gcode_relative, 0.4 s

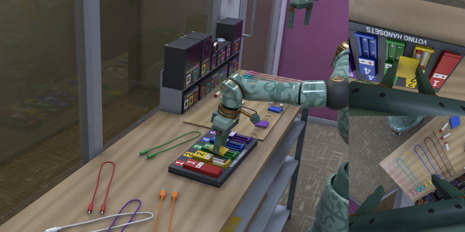R 479 -185 1110, 0 0 -100, 19 98 0, 110. L 323 654 864, 16 2 -99, -15 99 -1, 41. Base. Camera -379 1810 1555, 56 -73 -40, -78 -62 4

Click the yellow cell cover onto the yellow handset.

T2 G91 G1 X-15.1 Y19.2 Z-3.8 A0.2 B-0.6 C0.7 S34.8
